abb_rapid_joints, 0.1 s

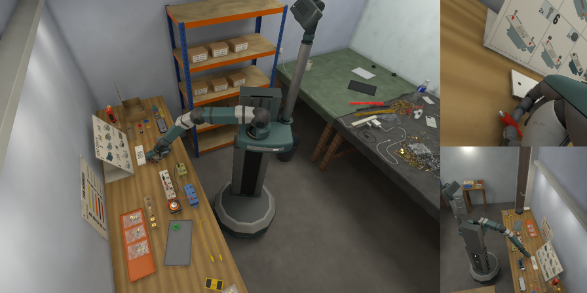R joints 91 87 55 2 1, 60 -706 -1, 1 0 -100, -4 -100 0, 2, tips 18 34 107, 18 57 108, 7 44 66. Torso joints 794. Base. Camera 1029 -130 1311, -66 -6 -75, -9 100 0
MoveAbsJ [91.3,86.6,54.7,1.7,1.4], vmax, fine, tool0;
g_MoveTo 1.8;
Set_thumb [17.9,33.7,106.6];
Set_index [18.4,57.0,108.0];
Set_middle [6.7,44.0,66.4];
Set_torso [794.2];
Set_base [0.0,0.0,0.0];

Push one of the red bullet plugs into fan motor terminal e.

MoveAbsJ [90.2,86.3,56.1,0.1,10.4], vmax, fine, tool0;
g_MoveTo 0.0;
Set_thumb [18.1,36.3,105.8];
Set_index [19.2,54.0,106.6];
Set_middle [6.7,44.1,66.5];
